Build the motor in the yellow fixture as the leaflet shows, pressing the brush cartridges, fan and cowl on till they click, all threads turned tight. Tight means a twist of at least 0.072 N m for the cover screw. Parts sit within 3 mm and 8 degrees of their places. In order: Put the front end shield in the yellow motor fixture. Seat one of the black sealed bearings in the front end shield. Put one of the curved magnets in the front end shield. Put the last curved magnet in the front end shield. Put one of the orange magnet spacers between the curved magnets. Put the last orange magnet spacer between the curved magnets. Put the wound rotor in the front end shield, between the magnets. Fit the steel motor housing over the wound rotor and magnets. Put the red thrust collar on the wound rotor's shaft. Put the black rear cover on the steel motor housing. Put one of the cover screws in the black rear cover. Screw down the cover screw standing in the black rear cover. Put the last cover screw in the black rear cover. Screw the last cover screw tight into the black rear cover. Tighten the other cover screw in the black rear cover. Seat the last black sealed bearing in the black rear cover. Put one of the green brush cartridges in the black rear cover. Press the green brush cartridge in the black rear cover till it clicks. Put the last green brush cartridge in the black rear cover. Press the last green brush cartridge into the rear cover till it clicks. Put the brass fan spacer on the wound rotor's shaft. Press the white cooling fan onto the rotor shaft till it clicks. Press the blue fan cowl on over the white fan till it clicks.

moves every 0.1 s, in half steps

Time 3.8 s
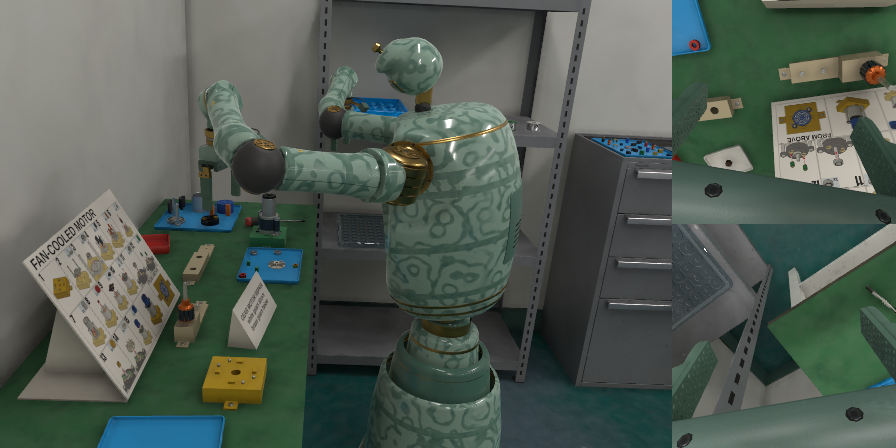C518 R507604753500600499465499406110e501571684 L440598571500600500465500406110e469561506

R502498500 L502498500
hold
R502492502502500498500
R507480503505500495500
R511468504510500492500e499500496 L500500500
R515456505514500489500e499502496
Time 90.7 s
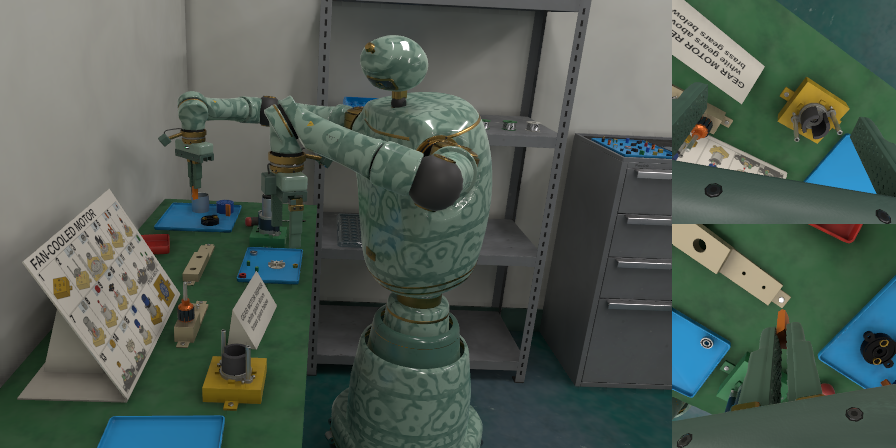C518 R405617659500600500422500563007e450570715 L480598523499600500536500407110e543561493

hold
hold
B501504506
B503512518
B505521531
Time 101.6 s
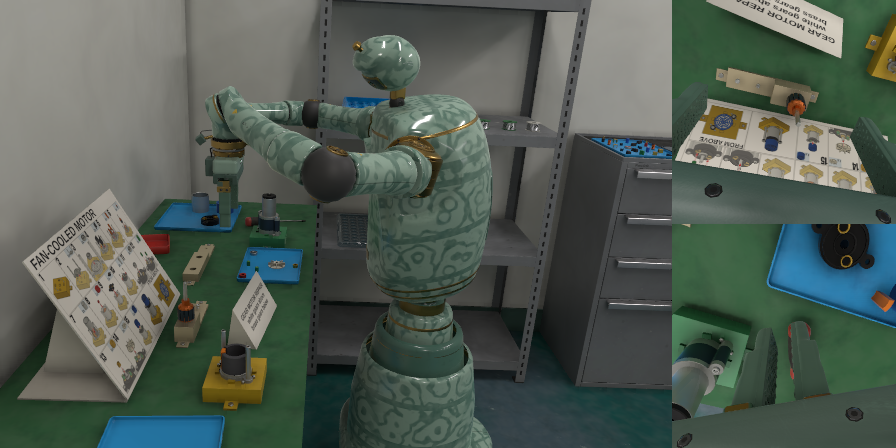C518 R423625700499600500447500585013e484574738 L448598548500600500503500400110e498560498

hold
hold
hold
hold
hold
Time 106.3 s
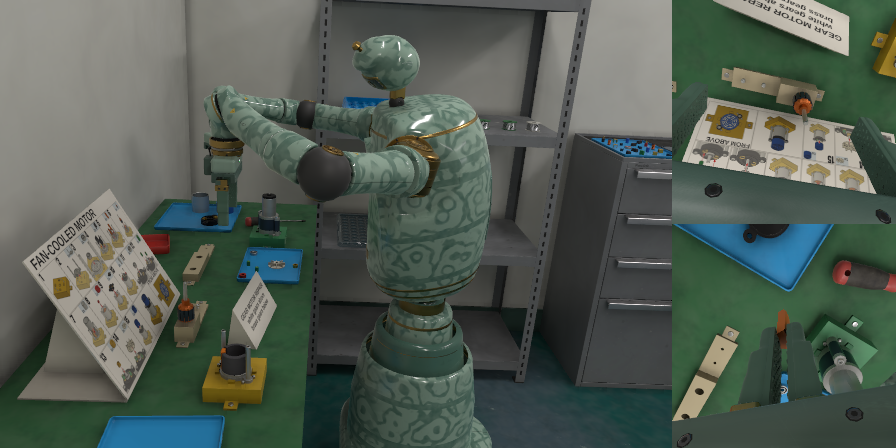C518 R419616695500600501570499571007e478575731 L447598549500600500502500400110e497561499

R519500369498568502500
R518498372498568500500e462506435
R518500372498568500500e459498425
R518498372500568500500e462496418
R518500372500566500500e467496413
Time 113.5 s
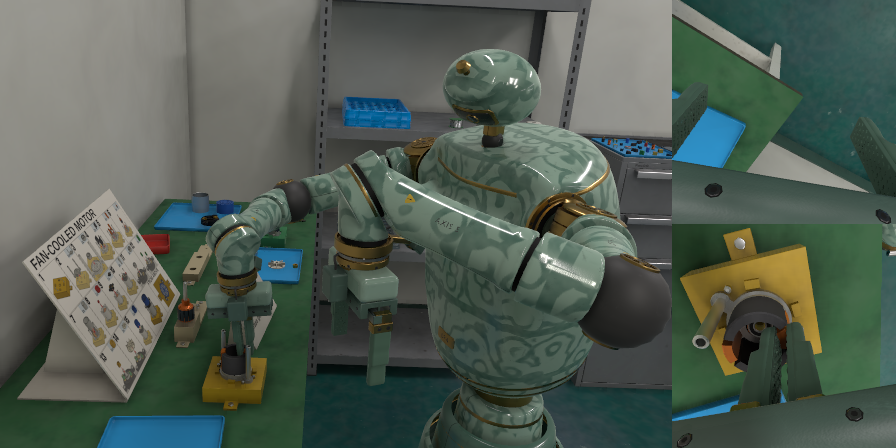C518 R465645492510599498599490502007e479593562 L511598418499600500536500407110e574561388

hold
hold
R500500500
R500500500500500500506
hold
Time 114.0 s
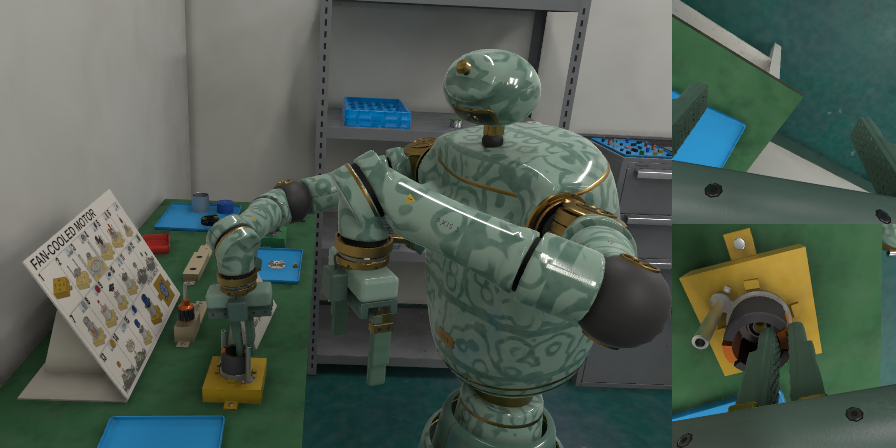C518 R465645492510600499599490502013e479593562 L511598418499600500536500407110e574561388

hold
hold
hold
R502500502
R504500501
hold
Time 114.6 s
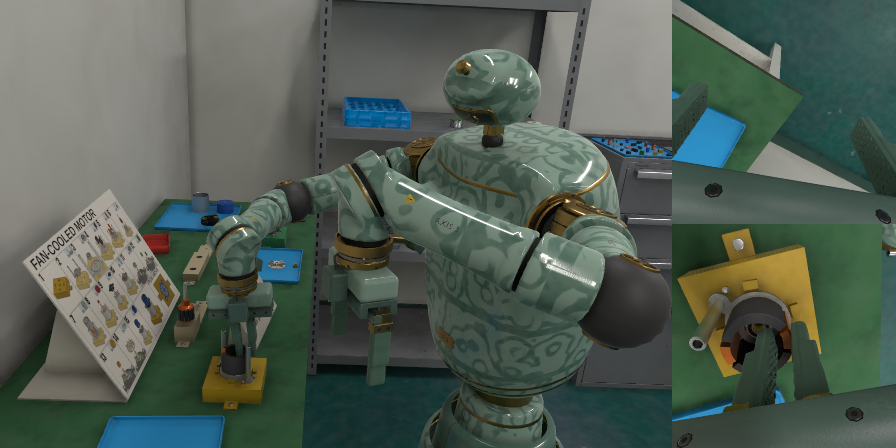C518 R465645492510600499599490502013e479594562 L511598418499600500536500407110e574561388

hold
R502498500
R502496500
R502490500
R500480502500500502500
R498464502502500508500
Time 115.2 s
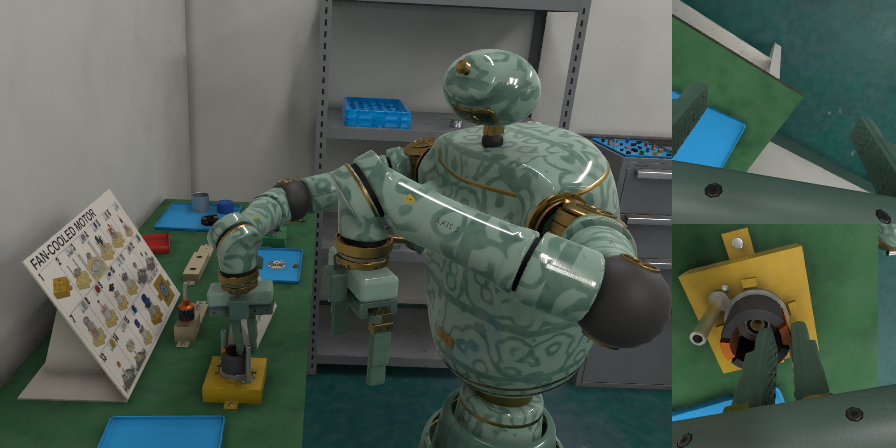C518 R465643492509600499600491502013e478592562 L511598418499600500536500407110e574561388

R498454502503500512500
R498456500501500512500
R498466500502500510500
R500480500501500506500
hold
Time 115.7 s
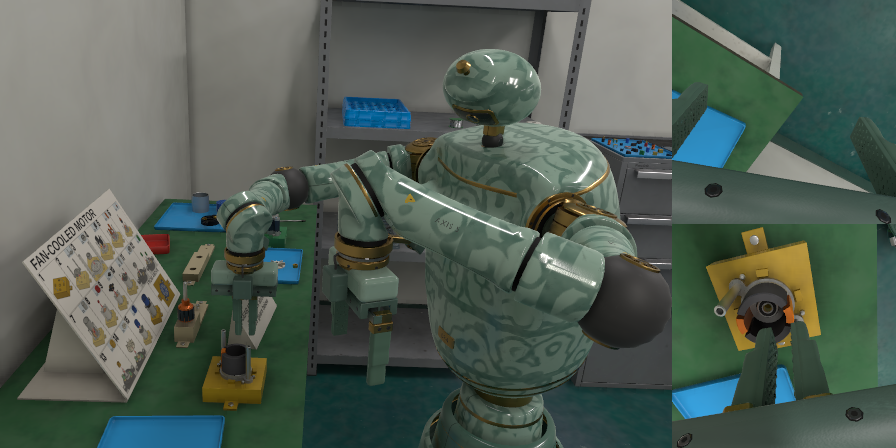C518 R464634492501600500600499502013e477586563 L511598418499600500536500407110e574561388

hold
R498484502
R495466505500498500500
R480446523500492500500
R463436545500484500504
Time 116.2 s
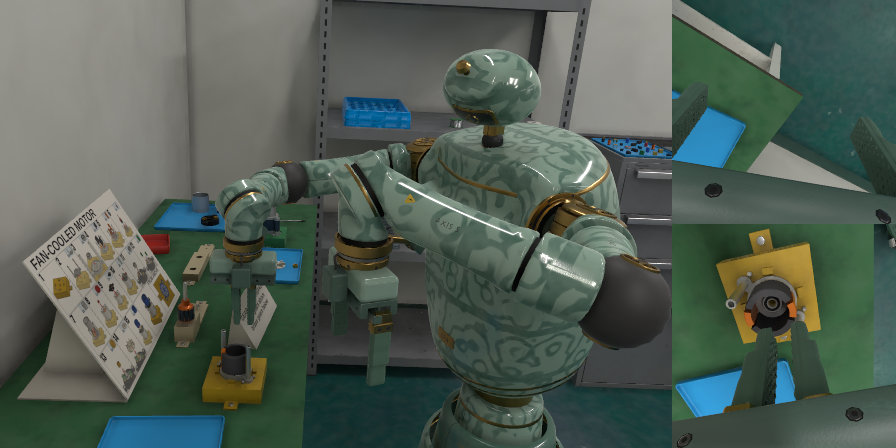C518 R463627494500600500600500505013e476582564 L511598418499600500536500407110e574561388

R441446570500478500500
R428464585500472500500
R421482590500468500500
R422492592502468500505
R423498590502470500500
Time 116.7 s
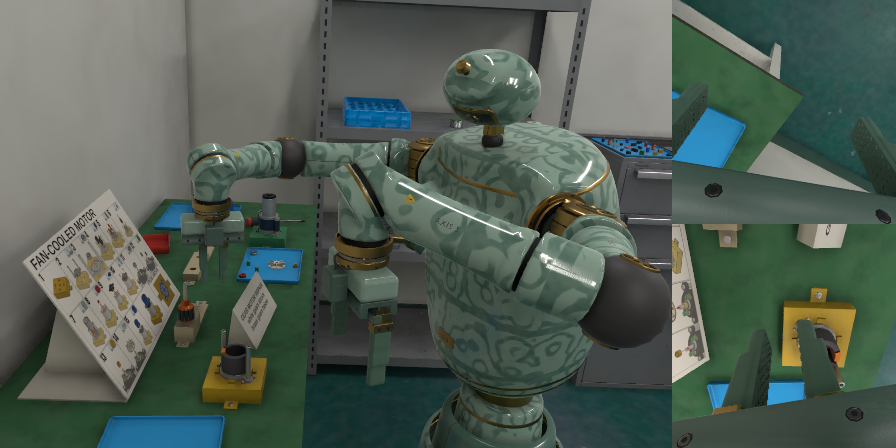C518 R444619515500600500595500530022e475573580 L511598418499600500536500407110e575561388

R426504585500470500500
R431510580500472500500
R439516570500476502500
R459522548500484502500
R479524525500490502503
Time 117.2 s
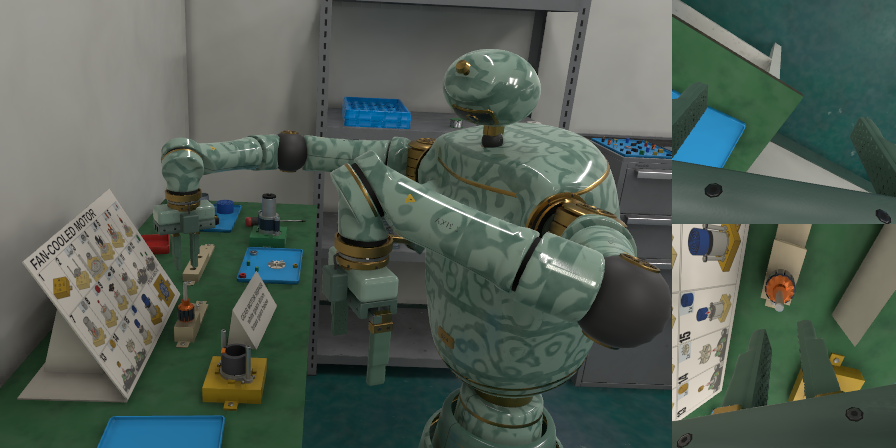C518 R428622534500600500586500550022e476572588 L511598418499600500536500407110e575561388

R494516509
hold
R502498500500500500500
hold
hold
hold
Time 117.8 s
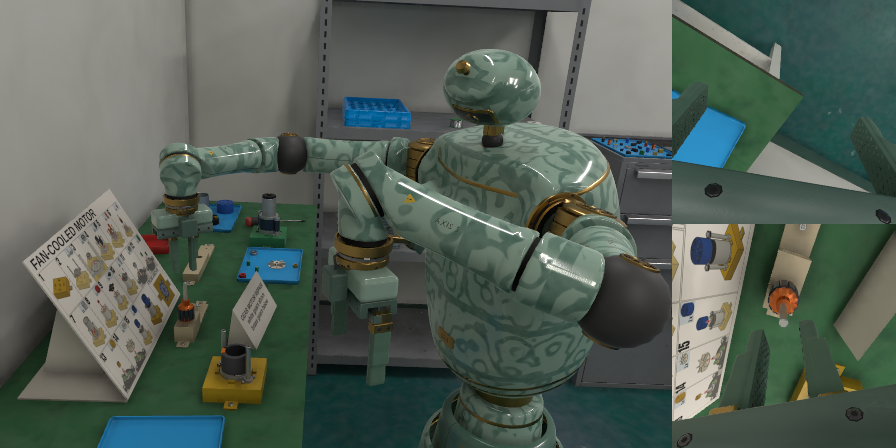C518 R427624536500600500585500552025e476573589 L511598418499600500536500407110e574561388

R502512500
R502528498
R502540498
R500542500
R500538500
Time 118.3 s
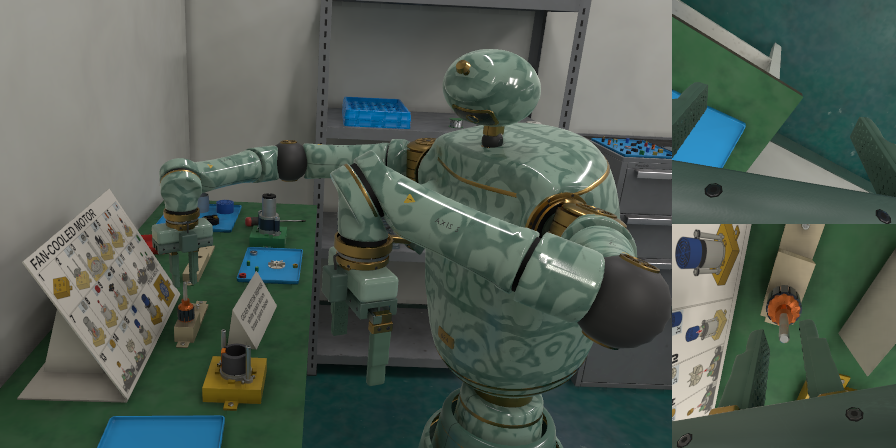C518 R427633535500600500585500552025e476577588 L511598418499600500536500407110e574561388

R500530500
R502516502
R502504502
hold
hold
R500498500500500500475
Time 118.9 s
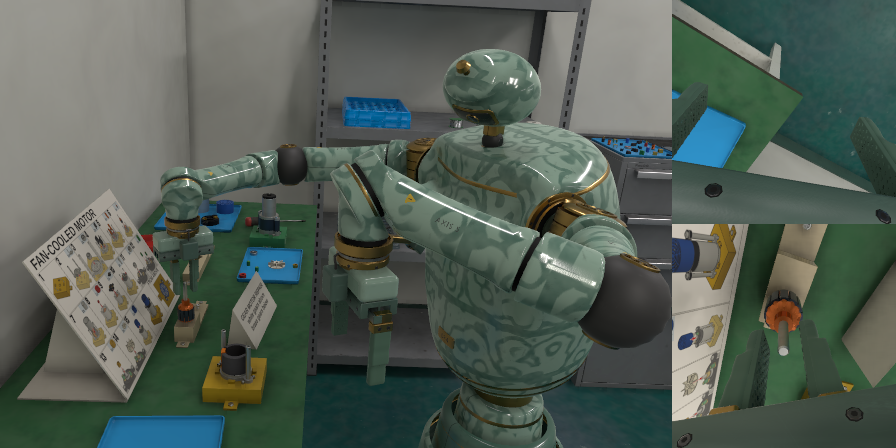C518 R427636535500600500585500552025e476580588 L511598418499600500536500407110e574561388

hold
hold
hold
hold
R500486502
R500470502
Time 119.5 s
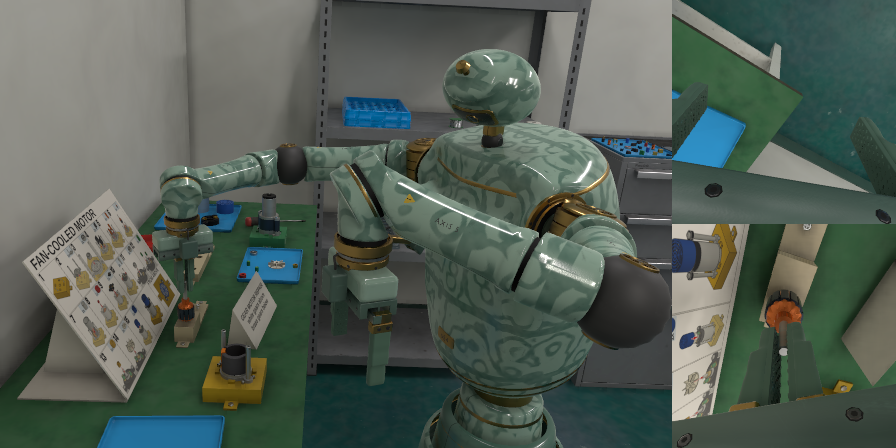C518 R427635535500600500585500552007e476579588 L511598418500600500536500407110e574561388

R502456500
R502448500
R500430500
R502412498
R512392487
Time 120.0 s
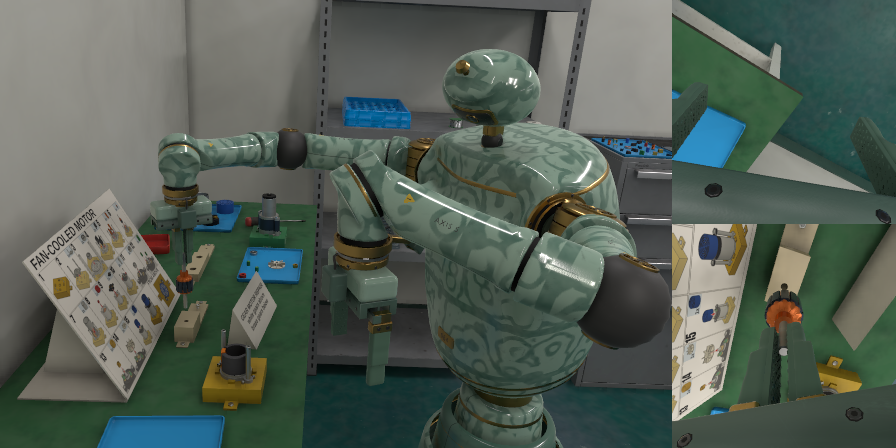C518 R427620535500600500585500552007e476570588 L511598418500600500536500407110e574561388

R523386473
R543406444
R564438417500502500500e499476455
R577468402
R580486397
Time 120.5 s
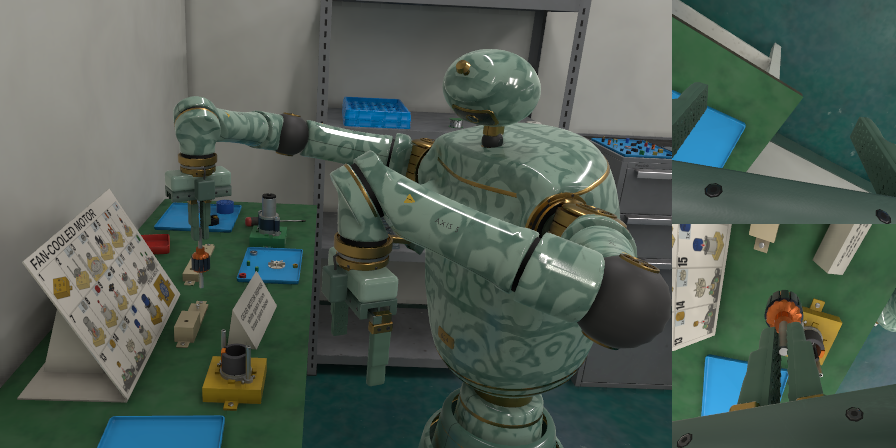C518 R441599516500600500586500551007e476560579 L511598418500600500536500407110e574561388

R581498399500500500500
R576504404
R569518412
R559530424500500500500
R539538453
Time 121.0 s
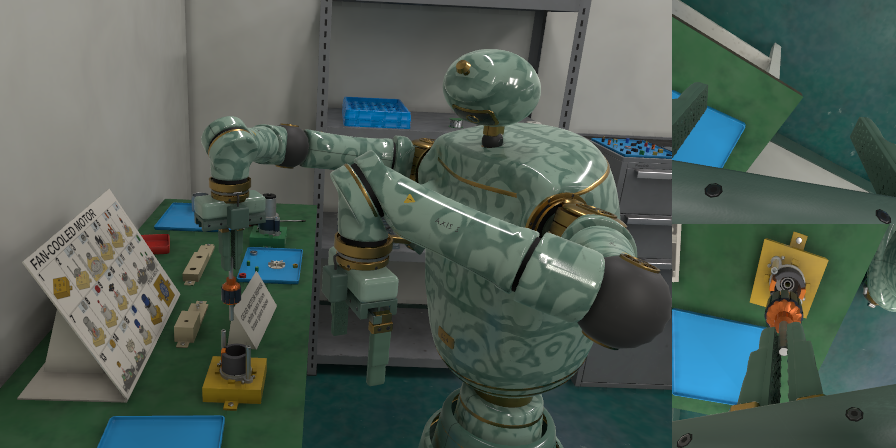C518 R459604492500600501586500551007e477563562 L511598418499600500536500407110e574561388

R518536480
R505522497
hold
R500498502
hold
hold
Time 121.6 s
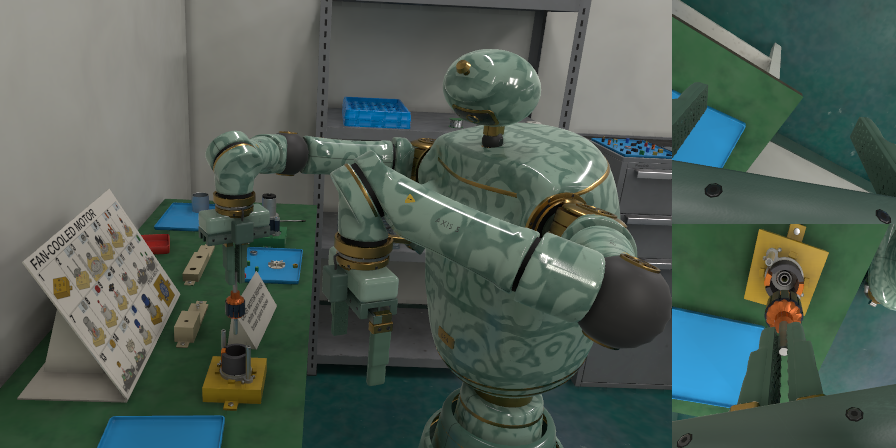C518 R460609491500600501586500551007e476567560 L511598418499600500536500407110e574561388

hold
R502512502
R503530503
R501548504
R500556502
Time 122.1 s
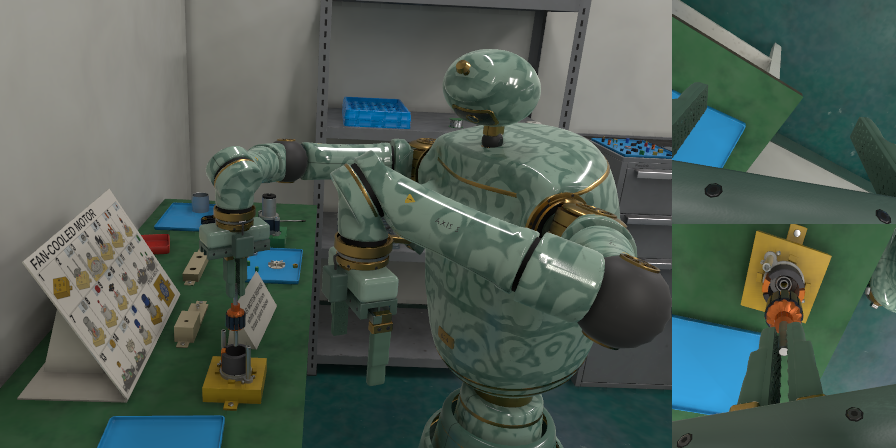C518 R460617492500600501586500551007e476571561 L511598418499600500536500407110e574561388

R500552502
R502538502
R502520502
hold
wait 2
R500498500500500502500
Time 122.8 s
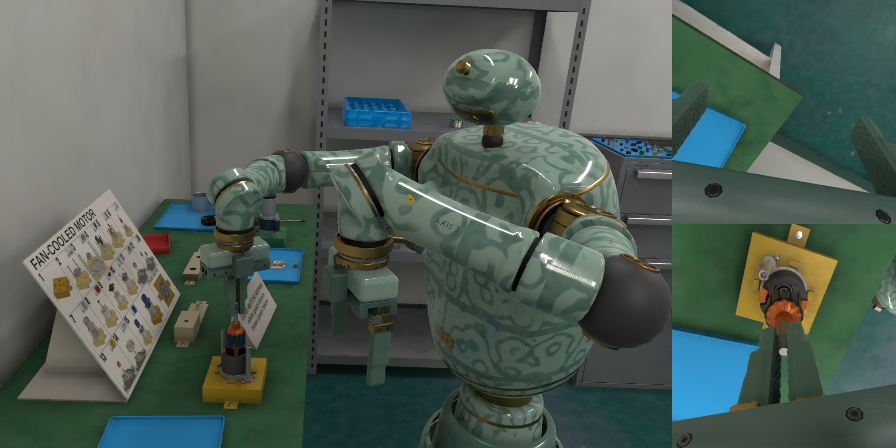C518 R460624492500600501586500551007e476576562 L511598418499600500536500407110e574561388

R500504500
R502508502
R502508502
R500506502
R500506500
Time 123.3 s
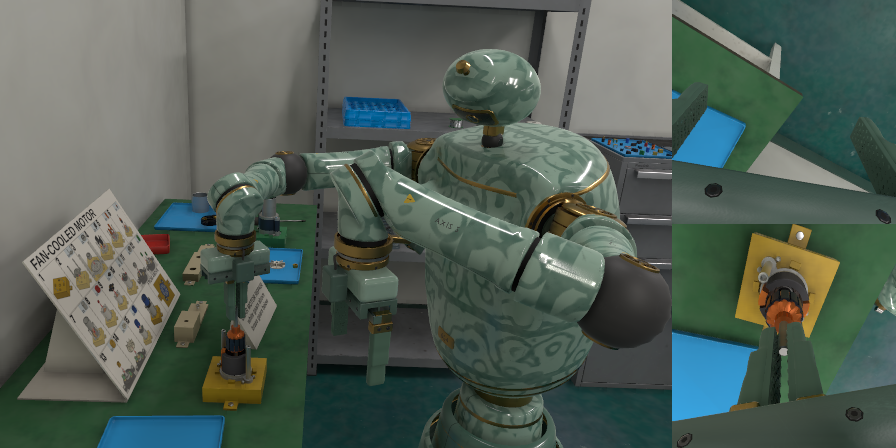C518 R460626492499600501586500551007e476578562 L511598418499600500536500407110e574561388

R500508500
R502508500
R502508502
R502508502
R500508502
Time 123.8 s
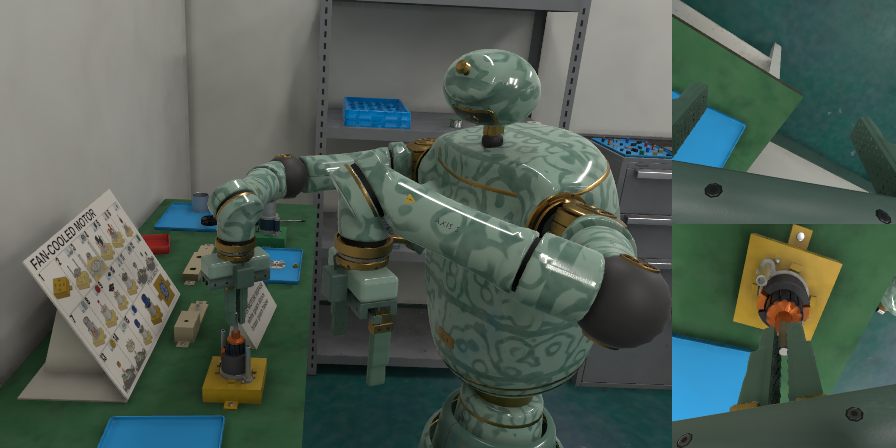C518 R460629492499600501586500551007e476579562 L511598418499600500536500407110e574561388

R500508500
R502508500
R502508500
R502506502
R500506502
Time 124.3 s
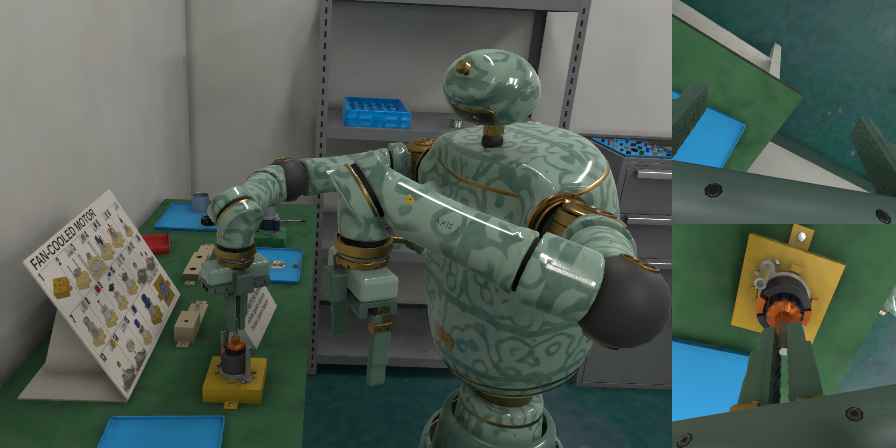C518 R460632492499600501586500551007e476581562 L511598418499600500536500407110e574561388

R500508502
R502508500
R502506500
R500504500
R500502502
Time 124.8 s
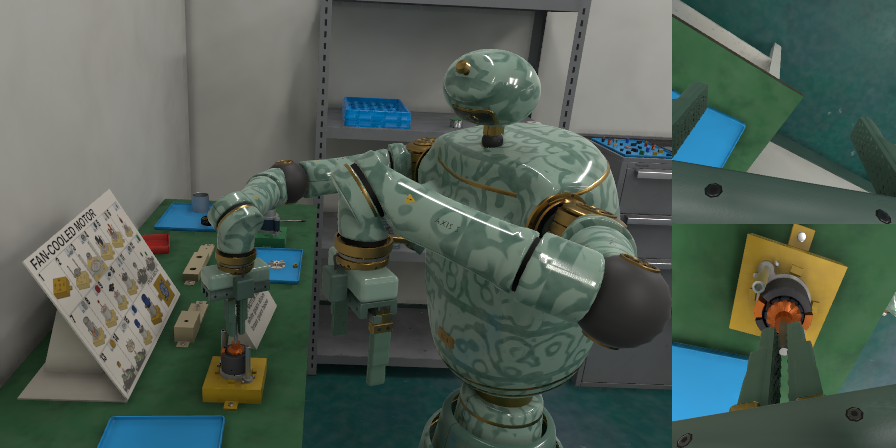C518 R460634492499600501586500551007e477582562 L511598418499600500536500407110e574561388

hold
hold
R500498500
hold
hold
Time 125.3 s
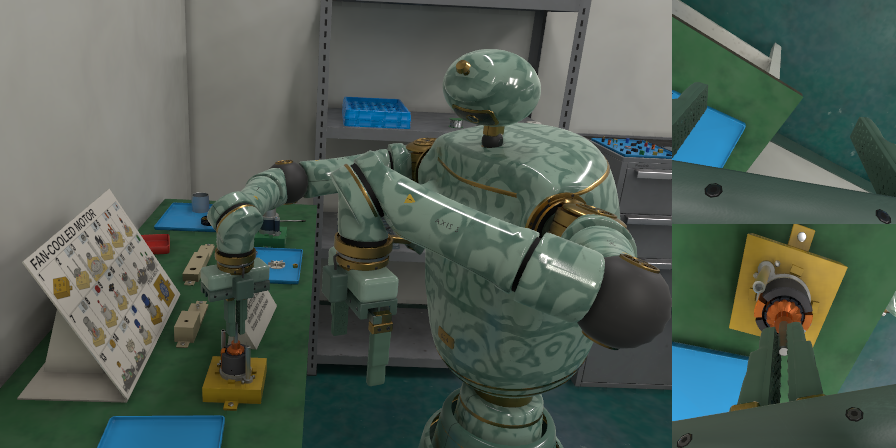C518 R460634492499600501586500551007e477582561 L511598418499600500536500407110e574561388

hold
R500500502498500500510
R500500502500500500509
hold
R502498500
R502496500
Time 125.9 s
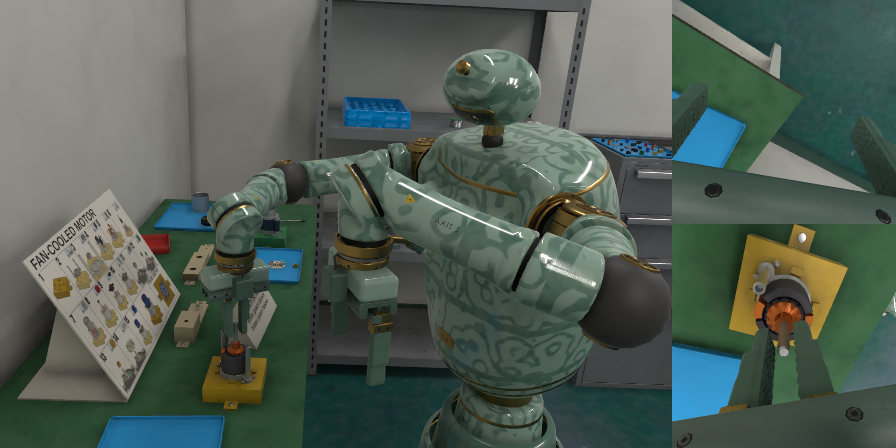C518 R460634492500600501586500551016e477583562 L511598418499600500536500407110e574561388

R502488500
R500476500
R500460502
R501448504498500500505
R491440526
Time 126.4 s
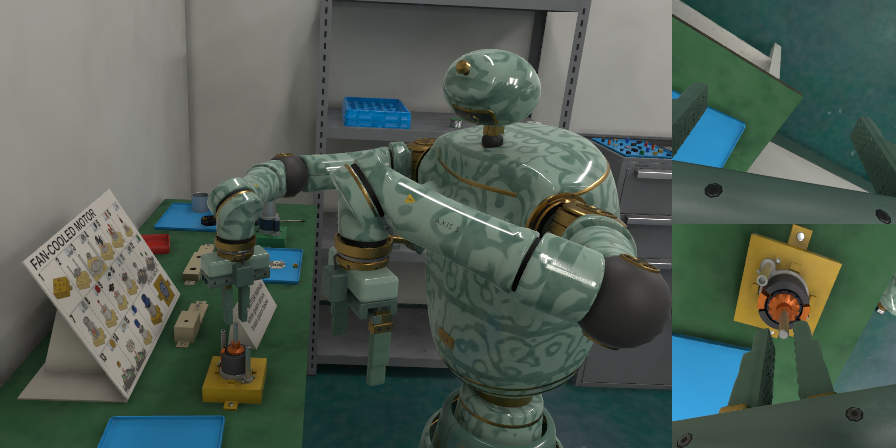C518 R460628492499600501586500551016e476578562 L511598418499600500536500407110e574561388

R481440553500500498515
R468456582
R462476602500500500510
R459490613500498500500
R457494615500498500509
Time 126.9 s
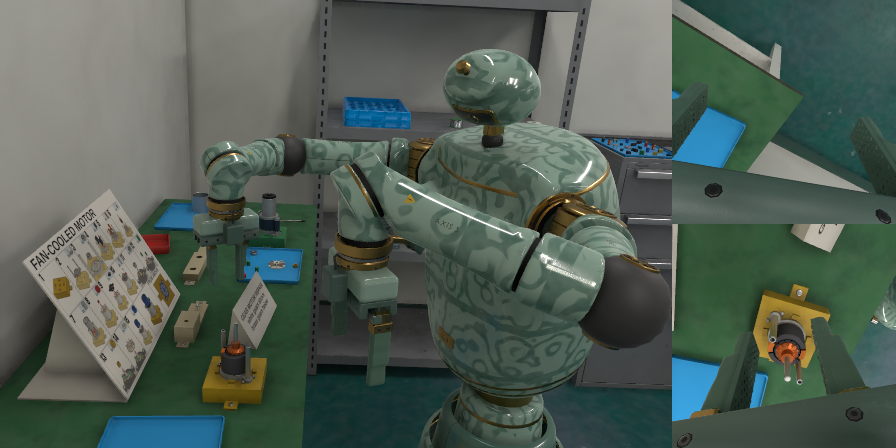C518 R452617514499600500586501552041e475572582 L511598418499600500536500407110e574561388

R457498614
R459500613502498500510
R457500615
R457498614502500500509
R458498609500500500500
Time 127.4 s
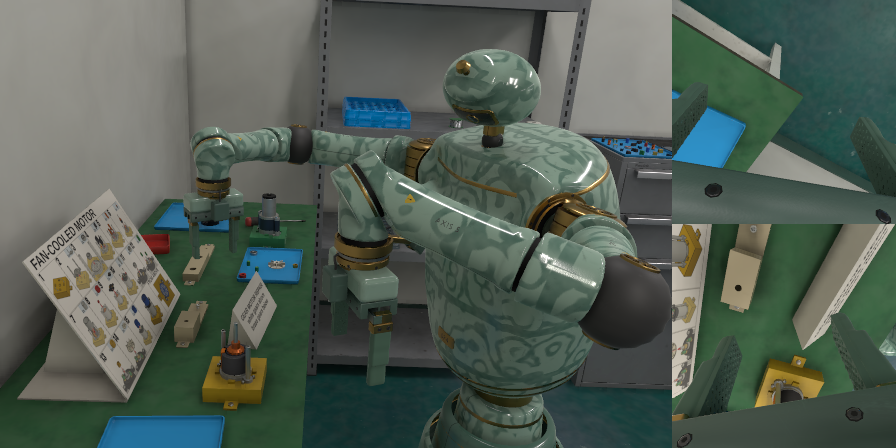C518 R440617544500600500585500553069e480570604 L511598418499600500536500407110e575561388

R462500600500498500503
R474500577
R482498549
R490498522
hold
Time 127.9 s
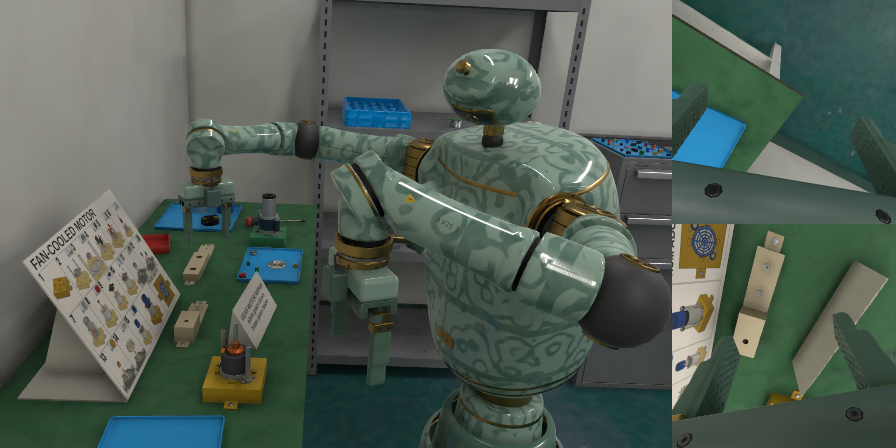C518 R434617562500600500585500553072e484570613 L511598418499600500536500407110e575561388

hold
hold
hold
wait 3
B500499500
B501494499
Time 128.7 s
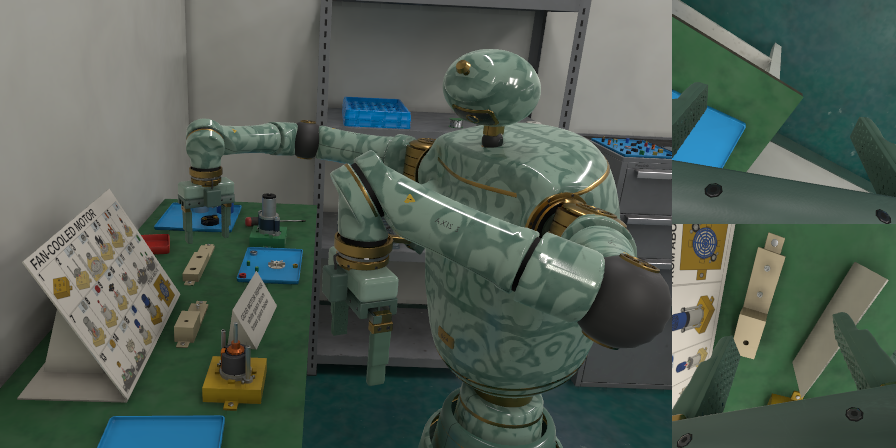C518 R434617562500600500585500553072e484570613 L511598418499600500536500407110e574561388

B501486497
B502477495
B503469494
B503462493
B503456492
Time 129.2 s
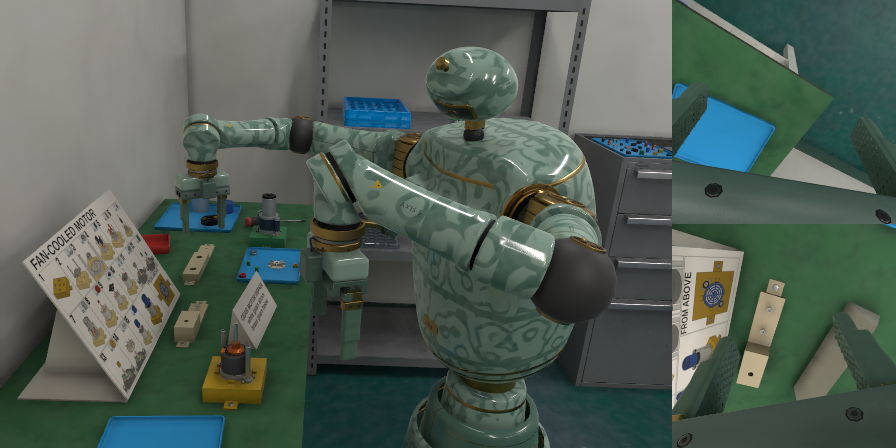C518 R428617579500600500586500552072e480570627 L502598434499600500534500406110e566561401

R502500502 B504450490
B505444489
B505439488
B505436487
B506433487
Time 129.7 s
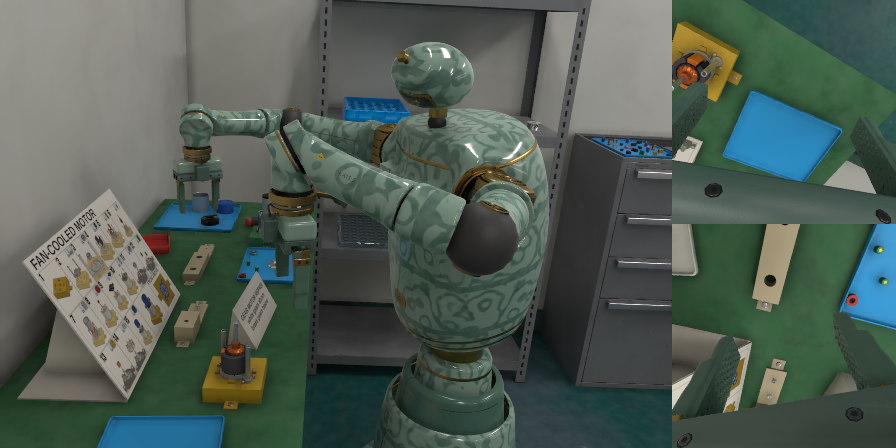C518 R418617611500600500588500548072e472570659 L487598463499600500530500405110e548561429

B506431487
B506430486
B505430486
B505431486
B505433487
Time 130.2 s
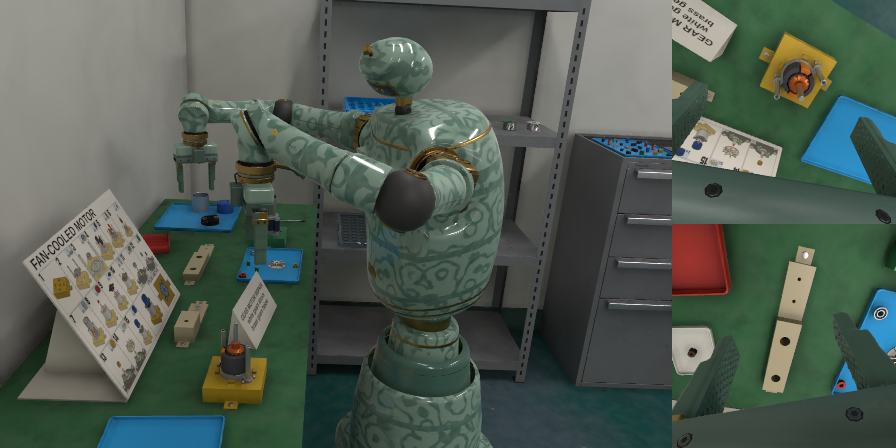C518 R407617654500600500590500544072e463570699 L468598503500600500525500403110e528561466

B506436488
B505440488
B504445489
B504450490
B504456492
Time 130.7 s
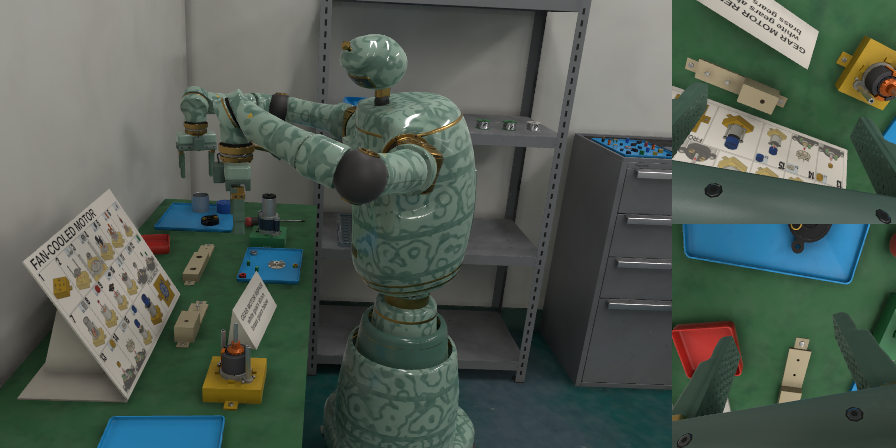C518 R399617692500600500592500540072e457570733 L453598539499600500521500402110e512561497

B503463493
B503471494
B502479495
B501487497
B500494499
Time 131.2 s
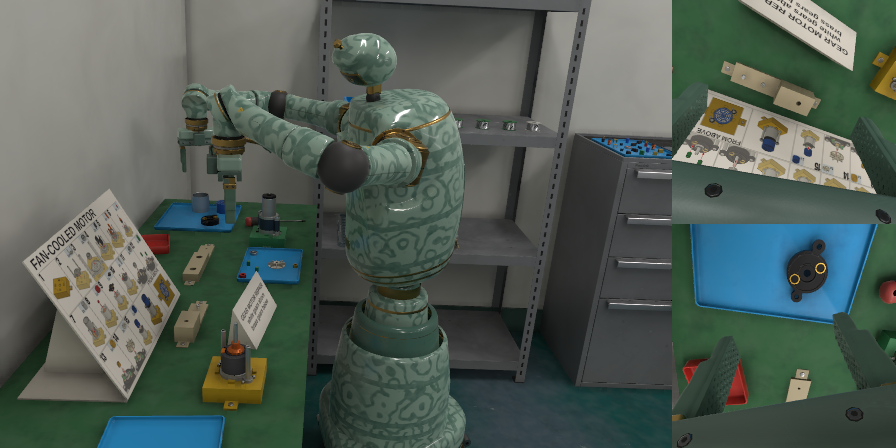C518 R396617707500600500592500538072e455570748 L448598552500600500519500402110e506561511

hold
hold
hold
hold
R497506517
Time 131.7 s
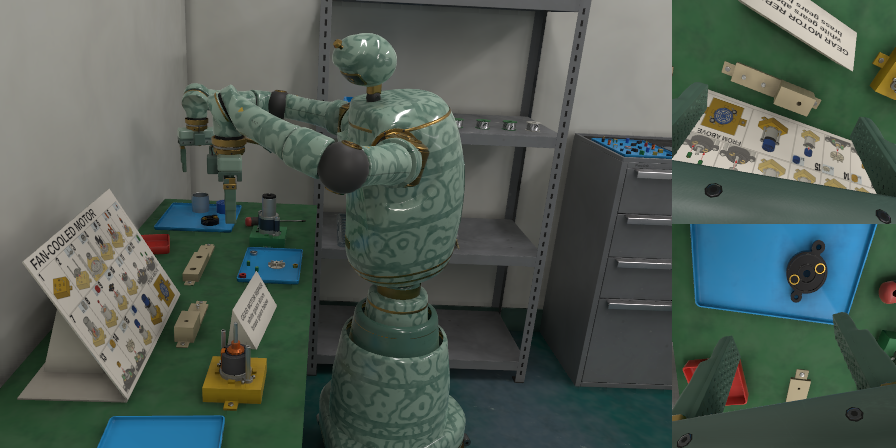C518 R397617707500600500592500538072e455570749 L448598552499600500519500402110e506561512

R493514536
R487528566
R485538591500498500500
R481548602
R482554600
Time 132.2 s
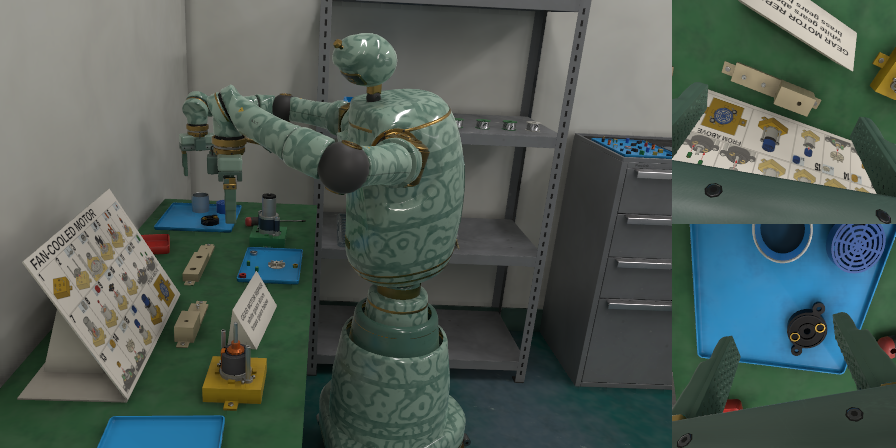C518 R392627728500600500592500539072e459573754 L448598552499600500519500402110e506561512

R484560589
R485564575
R492556547
R496544521
R499524506
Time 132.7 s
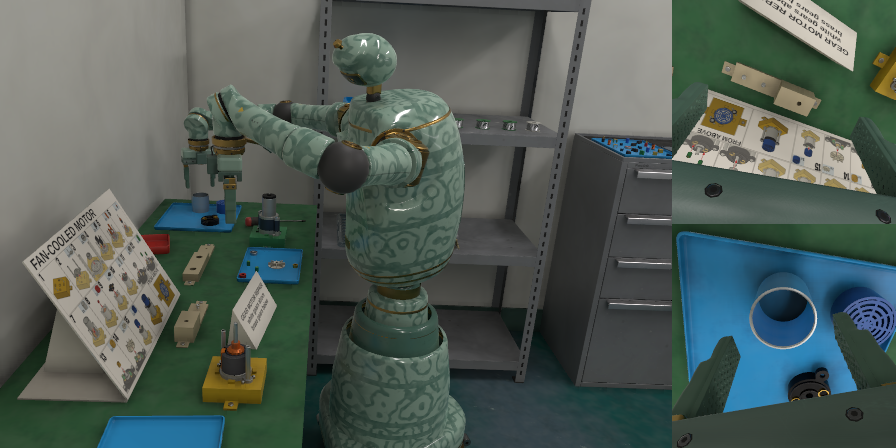C518 R390640741500600500592500539072e461579755 L448598552499600500519500402110e506561512

hold
hold
R502498500500498500500
hold
R500498500500500500500
hold
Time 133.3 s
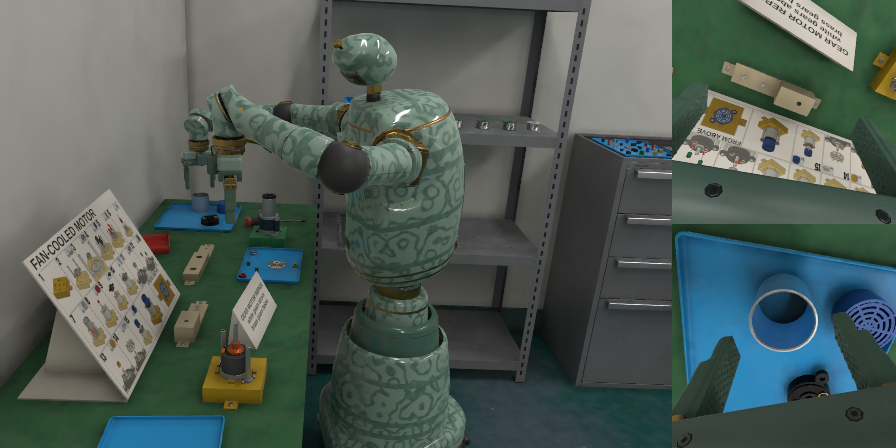C518 R390641741500600500592500540072e461579755 L448598552499600500519500402110e506561512

R500500500
R502510500
R502520500
R500530500
R500536500
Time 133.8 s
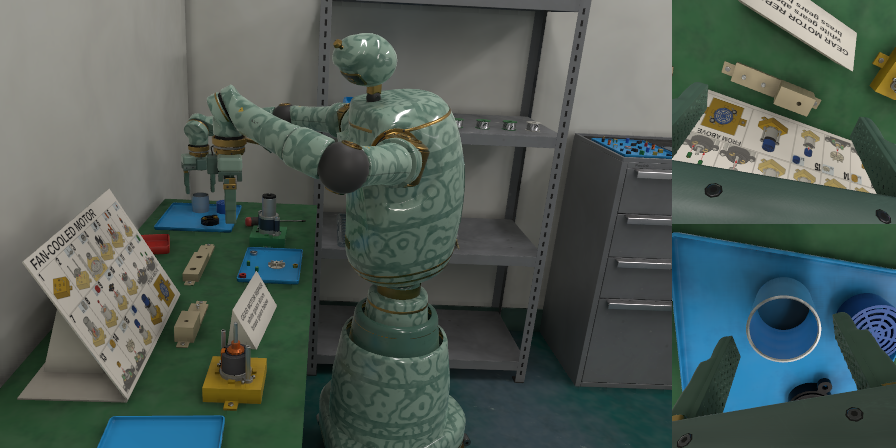C518 R390645741500600500592500539072e460581754 L448598552499600500519500402110e506561512

R500532500
R500524500
R500512500
hold
hold
hold
